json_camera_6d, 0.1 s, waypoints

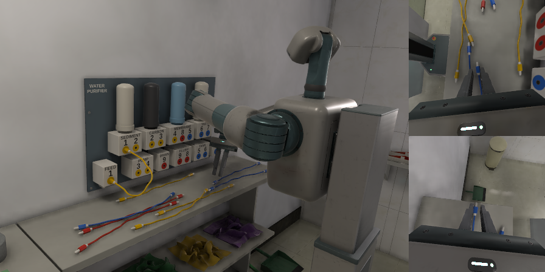R 312 117 1821, 28 77 57, 73 22 -65, 21. L 62 177 1515, -23 97 -6, -87 -18 45, 21. Camera 590, 6 -97 -25
{"right": {"position": [0.312, 0.117, 1.821], "rotation": [0.626, -0.601, 0.498, 0.727, 0.216, -0.652], "gripper": 0.021}, "left": {"position": [0.062, 0.177, 1.515], "rotation": [-0.430, -0.160, -0.888, -0.873, -0.175, 0.454], "gripper": 0.021}}

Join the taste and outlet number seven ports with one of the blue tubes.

{"right": {"position": [0.312, 0.119, 1.821], "rotation": [0.629, -0.601, 0.493, 0.723, 0.220, -0.654], "gripper": 0.021}, "left": {"position": [0.062, 0.179, 1.515], "rotation": [-0.429, -0.156, -0.890, -0.874, -0.179, 0.453], "gripper": 0.021}}
